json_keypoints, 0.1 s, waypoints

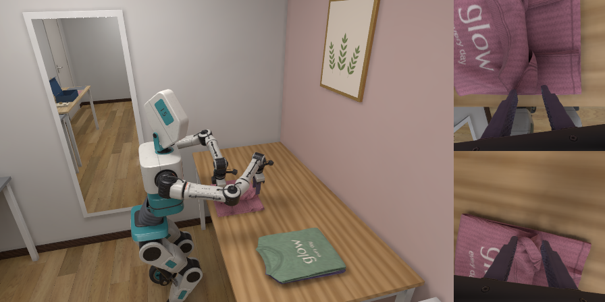R 579 -89 78, 8 28 -96, -7 -96 -28, 45. L 346 -82 78, 2 25 -97, -7 -96 -26, 45. Base. Camera -15 -1469 1050, 26 87 -43, 95 -30 -3
{"right": {"points": [570.4, -121.7, 193.3, 581.6, -57.3, 87.5, 577.3, -119.9, 69.1]}, "left": {"points": [344.3, -112.6, 193.7, 343.9, -113.5, 69.3, 348.5, -50.5, 86.0]}, "base": [0.0, 0.0, 0.000]}

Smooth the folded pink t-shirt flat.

{"right": {"points": [569.9, -120.4, 207.6, 580.6, -59.7, 99.5, 576.2, -122.9, 83.4]}, "left": {"points": [343.7, -111.1, 206.6, 342.8, -115.6, 82.4, 347.4, -52.6, 97.0]}}
